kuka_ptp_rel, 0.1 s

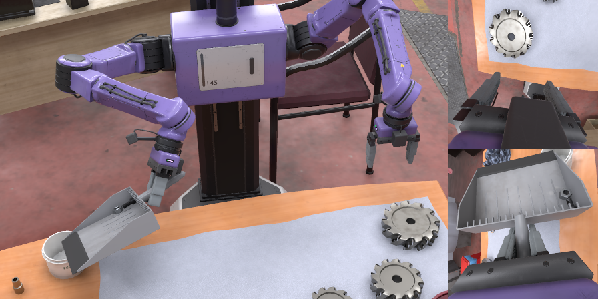R joints 116 45 72 103 34 105 104, 604 -249 935, 54 -36 -76, -84 -27 -46, 26. L joints 152 24 5 85 -2 -81 26, 541 361 931, 0 0 -100, 0 -100 0, 94. Torso joints 599. Camera 1715 -152 2031, -76 6 -65, 11 99 -4

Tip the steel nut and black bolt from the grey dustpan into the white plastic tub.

R: PTP_REL {A1 -0.17, A2 1.17, A3 1.48, A4 -1.34, A5 2.56, A6 -0.85, A7 -1.59}
R: GRIP(16.4)
